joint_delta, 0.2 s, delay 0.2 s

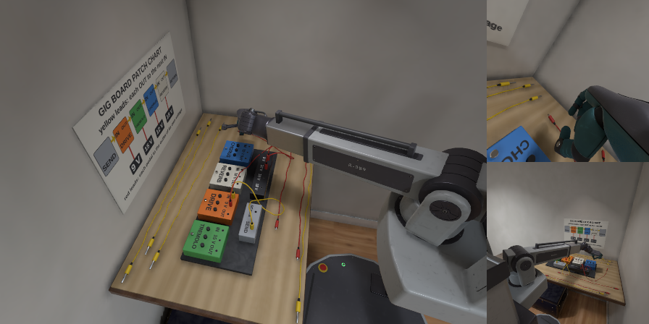R joints 19 79 119 -52 -49 75, 690 -340 139, 16 -26 -95, 35 -89 30, 8, tips 17 29 104, 18 67 105, 6 36 87, -8 32 78, -18 32 70. Torso joints 695. Base. Camera 358 534 902, 24 -65 -72, -94 -33 -1

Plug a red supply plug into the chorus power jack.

R535485530549508552501t500499500i500500500m500500499r500500500l501500500 B500500500
